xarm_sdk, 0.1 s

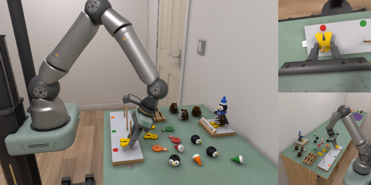R 377 -178 63, -43 1 -90, 2 100 0, 33. Base. Camera 303 -783 485, 16 92 -35, 99 -17 0
arm.set_servo_cartesian([376.7, -177.6, 62.8, 180.0, -25.4, 178.8])
arm.set_gripper_position(253)
base.move(0.0, 0.0, 0.0)

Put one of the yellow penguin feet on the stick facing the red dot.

arm.set_servo_cartesian([376.5, -177.6, 43.3, 180.0, -25.2, 178.8])
arm.set_gripper_position(178)
base.move(0.0, 0.1, 0.0)
